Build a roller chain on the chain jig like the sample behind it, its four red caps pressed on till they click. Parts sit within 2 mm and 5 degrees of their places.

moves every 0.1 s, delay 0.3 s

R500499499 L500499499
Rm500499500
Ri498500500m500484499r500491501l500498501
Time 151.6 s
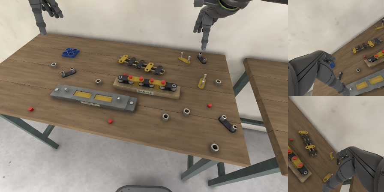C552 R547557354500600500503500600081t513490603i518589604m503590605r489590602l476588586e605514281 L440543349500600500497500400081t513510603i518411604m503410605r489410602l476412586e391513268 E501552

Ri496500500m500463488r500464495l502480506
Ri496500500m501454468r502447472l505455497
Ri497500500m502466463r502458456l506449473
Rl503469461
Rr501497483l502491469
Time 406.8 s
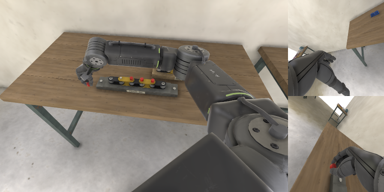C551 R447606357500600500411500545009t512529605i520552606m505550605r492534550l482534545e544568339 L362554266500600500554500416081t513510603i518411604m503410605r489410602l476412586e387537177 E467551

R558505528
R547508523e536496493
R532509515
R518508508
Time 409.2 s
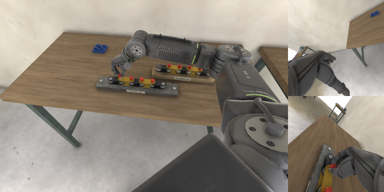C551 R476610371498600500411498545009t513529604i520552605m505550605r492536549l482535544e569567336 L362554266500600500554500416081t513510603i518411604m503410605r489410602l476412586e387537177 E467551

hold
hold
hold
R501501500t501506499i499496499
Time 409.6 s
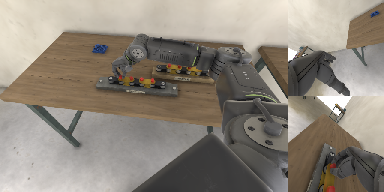C551 R476613371497600500411497545009t513529604i520551605m505550605r492536549l482535544e569568335 L362554266500600500554500416081t513510603i518411604m503410605r489410602l476412586e387537177 E467551

R501502500t500502500i500499500m500499500
R501501500t500499500i500501500m500501500
Ri500501500m500502500
R501499499t500498500i500502500m500502500
R501498499t500497500i500503500m500503500
R501493499t500493500i500506500m500507500r500500501l500500501
R501488500t500493500m500507500l500499503
R500480500500502499500i499502500r500497503
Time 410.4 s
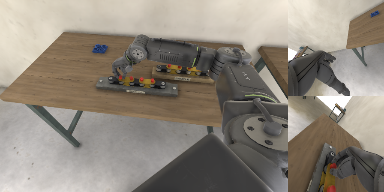C551 R476613371497600500411497545013t513527605i521554605m505552605r492536549l482535544e569568335 L362554266500600500554500416081t513510603i518411604m503410605r489410602l476412586e387537177 E467551

R500476500500503498500t500498500r500498503l501498504
R500476499500504498500r500499503
R501481499500503498500r500500502
R501488499r500500502l500500501
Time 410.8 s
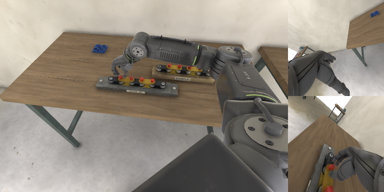C551 R476609371498600500411498546026t512520605i520559605m505559605r492534551l481534547e568566336 L362554266500600500554500416081t513510603i518411604m503410605r489410602l476412586e387537177 E467551

Rr500500502
hold
hold
Ri500501500
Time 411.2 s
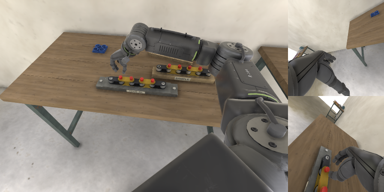C551 R476603371500600500413500549026t512520605i520558605m505559605r492533554l482533549e568564337 L362554266500600500554500416081t513510603i518411604m503410605r489410602l476412586e387537177 E467551

Rt513505500i501509501m500504501r500500502
Rt533520494i502530498m500522503r500500514l501498504
Rt542537481i502546488m500548496r497522540l498506524
Rt530548468i502548477m499558482r494565539l489536537
Rt502550463i500528483m498540482r494582513l482565520
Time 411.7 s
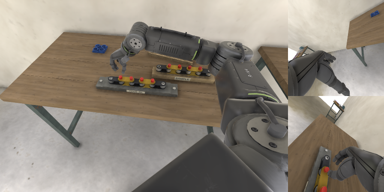C551 R476603371500600500413500549030t528526604i521570606m505566607r492533559l482532551e568564337 L362554266500600500554500416081t513510603i518411604m503410605r489410602l476412586e387537177 E467551

Rt489534474i500513489r497562489l487562497
Rt491513490i500505495m499507494r500526486l495531489
Rt497500501i500487508m500498502r500508493l500510492
Rt500490510i497443513m500463516r501481511l500496502
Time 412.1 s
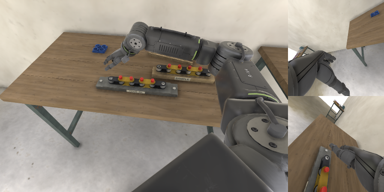C551 R476603371500600500413500549027t558579567i522615587m504621592r486604596l467581587e568564337 L362554266500600500554500416081t513510603i518411604m503410605r489410602l476412586e387537177 E467551

Rt494482517i495421486m501420502r504435510l506465511
Rt483475518i496439459m501419462r506417477l513436494
Rt479480512m500452448r504442453l514443467
Rt486489507r502480455l513472462
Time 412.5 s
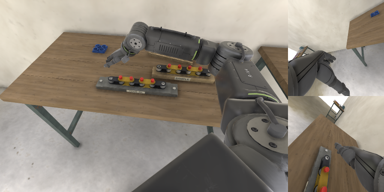C551 R476603371500600500413500549000t549576573i519560596m504582606r487590601l468587583e568564337 L362554266500600500554500416081t513510603i518411604m503410605r489410602l476412586e387537177 E467551

Rt495495502i500500495l505497477
Rt499497501i500501496l501500494
R501500499500501500500l500500498
R500504497502504503500t499498500r500500499l500500498
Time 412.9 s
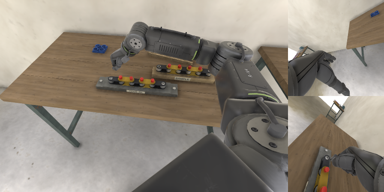C551 R476603371500600500413500549000t529557586i517534556m504534555r491532551l482531550e568564337 L362554266500600500554500416081t513510603i518411604m503410605r489410602l476412586e387537177 E467551

R500510495504507506500
R501514494506510510500
R501516493508512512500l500500499
R501516493510513513500l500500499
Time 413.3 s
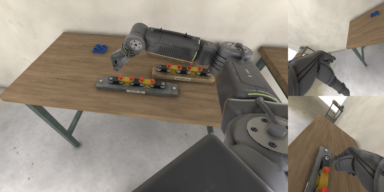C551 R476604371497600502415497552000t529555586i517536553m504534554r492532549l482532547e569565336 L362554266500600500554500416081t513510603i518411604m503410605r489410602l476412586e387537177 E467551

R500516494511514513500
R500517496511514513500
R499518498511513512500
R499518500508509509500
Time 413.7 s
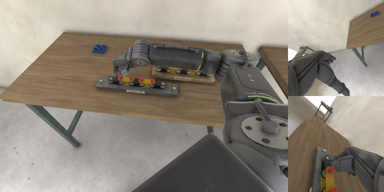C551 R475609369486598512424481562000t529555586i517536553m504534554r492532549l481532546e573569334 L362554266500600500554500416081t513510603i518411604m503410605r489410602l476412586e387537177 E467551

R499518501e497513496
R499516501e496508498
R499515501e496505499
R499513501
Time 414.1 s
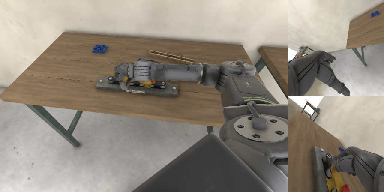C551 R474616369476594526437465569000t529555586i517536553m504534554r492532549l481532546e575577330 L362554266500600500554500416081t513510603i518411604m503410605r489410602l476412586e387537177 E467551

R500514501
R500514501
hold
R500514500m501499502
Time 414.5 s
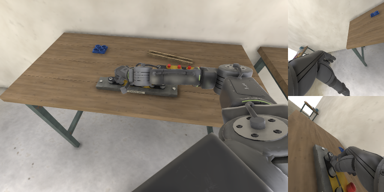C551 R473619371475593527437463568000t529555586i517536553m504535552r492532549l481532546e574579331 L362555267500600500554500416081t513510603i518411604m503410605r489410602l476412586e387537178 E467551

hold
R500513500
hold
R500512500m500499503
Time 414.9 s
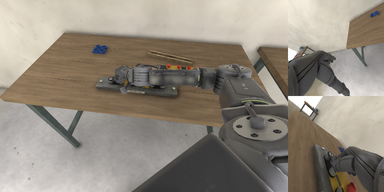C551 R473619371475593528437463568000t529555586i517536553m505535552r492532549l481532546e573579331 L361555267500600500554500416081t513510603i518411604m503410605r489410602l476412586e387537179 E467551

R501505499
R502497498m499498503
R505489497
R510482496m500498503
R523481494m500500501
